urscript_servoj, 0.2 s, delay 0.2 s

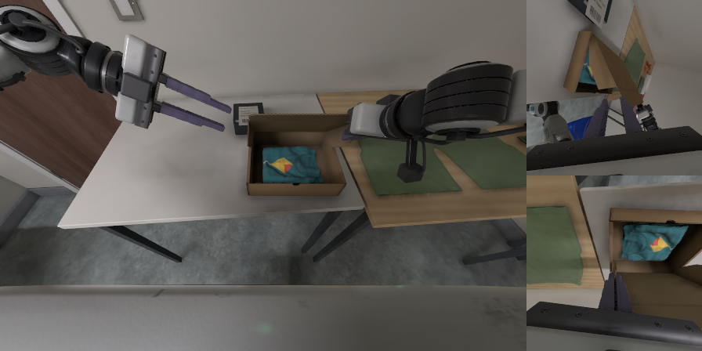R joints 126 56 -125 134 -120 65 93, 491 -220 179, 65 1 -76, 9 99 8, 3. L joints 113 62 -110 110 -34 45 55, 455 88 260, 11 -84 -53, 46 -43 78, 29. Torso joints 329. Base. Head 0 54. Camera 142 0 488, 58 0 -81, 0 -100 0
servoj([2.2049, 0.9697, -2.1827, 2.3374, -2.0994, 1.1326, 1.6157]) # right
rq_move(250) # right
servoj([1.9706, 1.0775, -1.9197, 1.9118, -0.5905, 0.7875, 0.9682]) # left
rq_move(198) # left
set_torso([0.329])
set_base([0.000, 0.000, 0.0000])
set_head([0.0013, 0.9495])

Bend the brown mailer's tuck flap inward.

servoj([2.2028, 0.9668, -2.1829, 2.3304, -2.0901, 1.1293, 1.6115]) # right
rq_move(248) # right
servoj([1.7808, 1.0813, -1.8450, 1.8382, -0.3030, 0.7950, 0.7815]) # left
set_base([0.000, 0.000, -0.0001])
set_head([-0.0006, 0.9471])
